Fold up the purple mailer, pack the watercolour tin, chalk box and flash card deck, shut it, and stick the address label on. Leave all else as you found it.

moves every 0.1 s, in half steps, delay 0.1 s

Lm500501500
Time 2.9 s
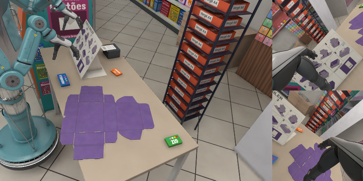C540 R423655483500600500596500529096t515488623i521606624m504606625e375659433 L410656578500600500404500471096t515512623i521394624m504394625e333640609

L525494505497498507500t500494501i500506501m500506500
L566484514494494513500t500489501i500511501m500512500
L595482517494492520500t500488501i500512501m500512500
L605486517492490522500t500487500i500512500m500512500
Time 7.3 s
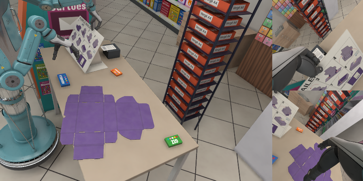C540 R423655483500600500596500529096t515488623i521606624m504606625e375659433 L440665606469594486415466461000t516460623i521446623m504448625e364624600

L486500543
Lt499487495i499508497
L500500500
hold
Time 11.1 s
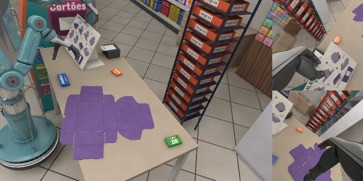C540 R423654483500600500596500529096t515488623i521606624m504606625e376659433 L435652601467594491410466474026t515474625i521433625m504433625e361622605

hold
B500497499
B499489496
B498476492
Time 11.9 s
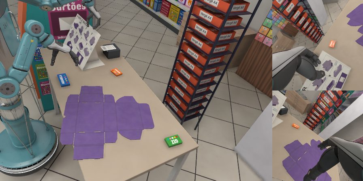C540 R426654465500600500597500526096t515488623i521606624m504606625e376659417 L442652583467594492409466478026t515474625i521433625m504433625e368622589

B494437479
B494436478
B495438479
B495443480
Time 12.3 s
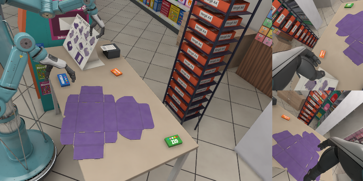C540 R429655432500600500598500519096t515488623i521606624m504606625e376659386 L452652548466594494407466484026t515474625i521433625m504433625e379622559

B496450483
B497459486
B497470489
B498482493
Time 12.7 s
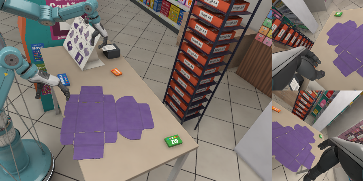C540 R430655403500600500599500514096t515488623i521606624m504606625e375659361 L460651518466594496407466489026t515474625i521433625m504433625e387622534

B500493498
hold
hold
hold
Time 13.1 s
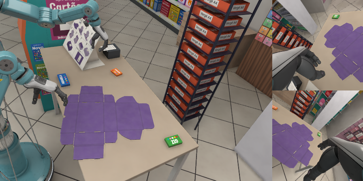C540 R430655398500600500599500513096t515488623i521606624m504606625e374659356 L461652513466594496407466490026t515474625i521433625m504433625e389622528

hold
hold
hold
hold
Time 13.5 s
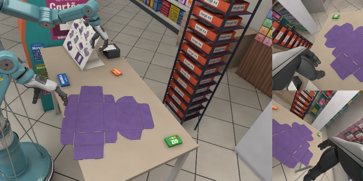C540 R430655398500600500599500513096t515488623i521606624m504606625e374659356 L461652513466594496407466490026t515474625i521433625m504433625e389622529

R502500502
R507502507500496500500
R517504515498490502500
R530504527496484503500
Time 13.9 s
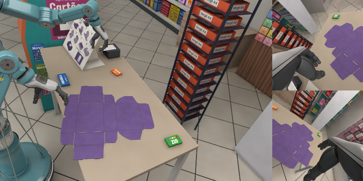C540 R430655399500600500599500514096t515488623i521606624m504606625e375659357 L461652513466594496407466490026t515474625i521433625m504433625e389622528

R544506537496478503500
R554506547497470505500
R559504556497466505500
R565500563497462505500e554474539
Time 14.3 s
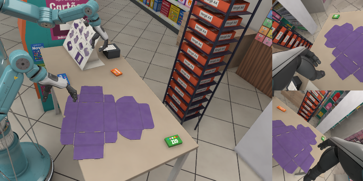C540 R439656406497600497595504529096t515488623i521606624m504606625e382656360 L461652513466594496407466490026t515474625i521433625m504433625e389622528

R566498569498460502500
R567494573500458502500
R567488573502458502500
R565482573504458499500
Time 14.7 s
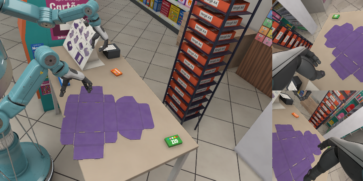C540 R452656420495600494583507555096t515488623i521606624m504606625e395649368 L461652513466594496407466490026t515474625i521433625m504433625e389622528

R558478572504460499500
R553476567506464499500e551442533
R546474561507468497500e546442528
R541474553507472497500e537448526
